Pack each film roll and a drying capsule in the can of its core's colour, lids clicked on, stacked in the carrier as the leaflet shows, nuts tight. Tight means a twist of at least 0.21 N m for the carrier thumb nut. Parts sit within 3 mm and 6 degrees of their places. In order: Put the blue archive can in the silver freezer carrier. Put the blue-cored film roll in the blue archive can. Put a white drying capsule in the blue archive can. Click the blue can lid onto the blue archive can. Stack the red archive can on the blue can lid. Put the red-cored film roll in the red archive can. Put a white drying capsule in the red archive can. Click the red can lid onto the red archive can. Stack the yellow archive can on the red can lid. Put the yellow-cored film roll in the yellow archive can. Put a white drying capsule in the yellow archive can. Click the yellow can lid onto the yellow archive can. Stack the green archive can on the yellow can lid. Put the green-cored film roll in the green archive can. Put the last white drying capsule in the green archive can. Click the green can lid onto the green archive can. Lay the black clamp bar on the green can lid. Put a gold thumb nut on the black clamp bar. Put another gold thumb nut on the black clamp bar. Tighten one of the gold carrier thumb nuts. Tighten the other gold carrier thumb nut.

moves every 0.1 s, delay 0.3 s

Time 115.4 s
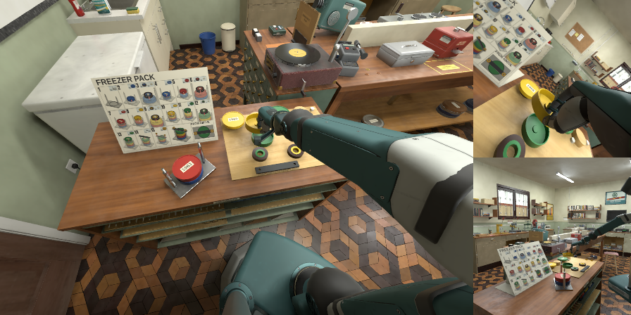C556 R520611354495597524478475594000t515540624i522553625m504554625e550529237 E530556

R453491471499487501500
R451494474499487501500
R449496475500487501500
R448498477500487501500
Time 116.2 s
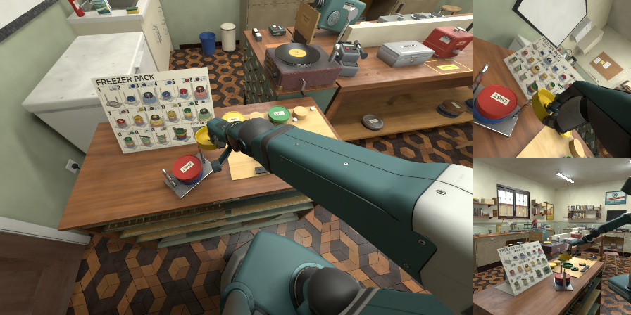C556 R481604331487597520445476580000t515540624i522553625m504554625e554530231 E530556

R478499486500495501500
R489500493
hold
hold
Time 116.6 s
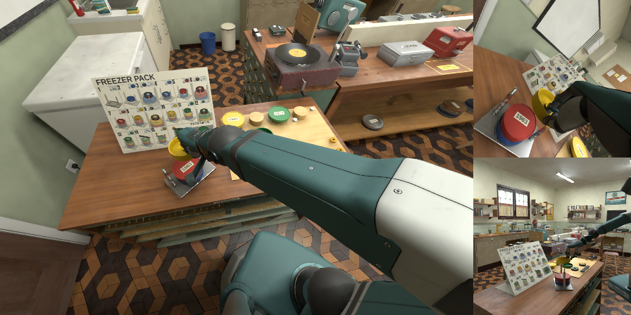C556 R464604322484597518433476570000t515540624i522553625m504554625e551529235 E530556

R500500499500500500500
R500500499
hold
hold
R500510500
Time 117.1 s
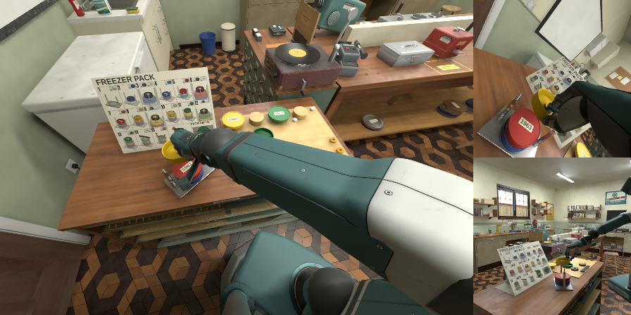C556 R461604320483597517432476569000t515540624i522553625m504554625e551529235 E530556

R500522500
R499533500
R500539500
R500535500
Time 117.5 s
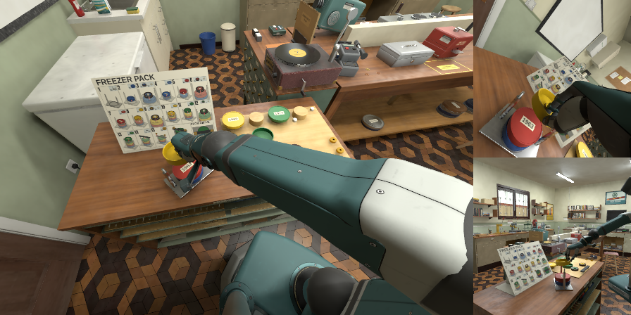C556 R461607320483597517432476569000t515540624i522553625m504554625e550529236 E530556

R500527499
R500520499
R501514500
R501507500
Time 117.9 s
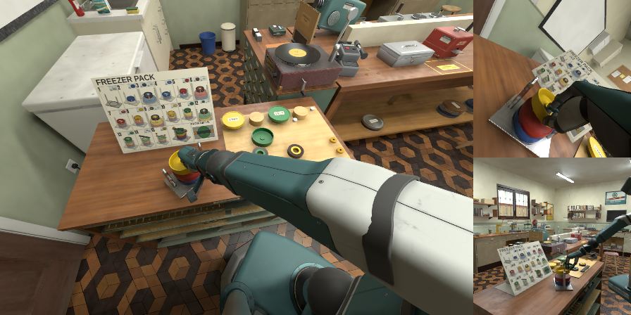C556 R461623320483597517432476569000t515540624i522553625m504554625e545530241 E530556

R500502500
hold
hold
Rt502511496i499494497m500495498
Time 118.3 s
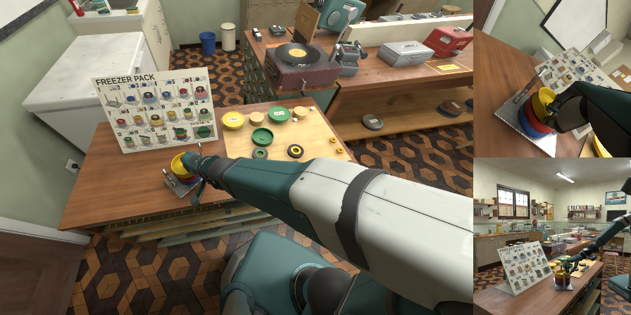C556 R461628320483597517432476569000t515540624i522553625m504554625e542530244 E530556

Rt500504499i499498499m500498499
Rt500499500i500501500m500501500
Rt500497500i500503500m500503500
Rt500495500i501505500m500505500
Rt500493500i500507500m500507500
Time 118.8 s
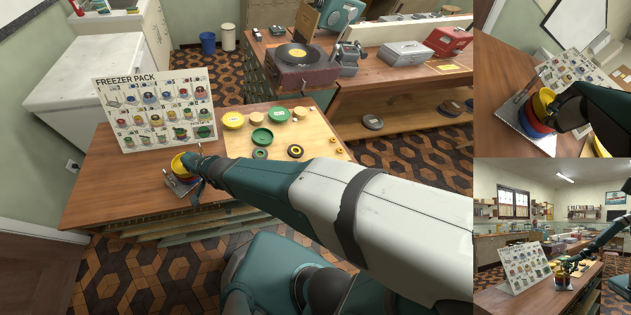C556 R461628320483597517432476569000t515540624i521554625m504554625e542530244 E530556

Rt500495500m500505500
Ri499503500m500502500
hold
hold
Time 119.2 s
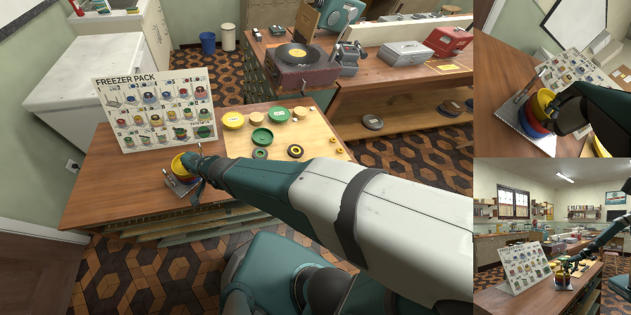C556 R461628320483597517432476569011t515534624i522560625m504560625e542530244 E530556

hold
R500488500t500487500i500512500m500513500
R500475500t500476500i500524500m500522500
R501463499t500473500i500527500m500527500
R502456501
R510461510499503499500
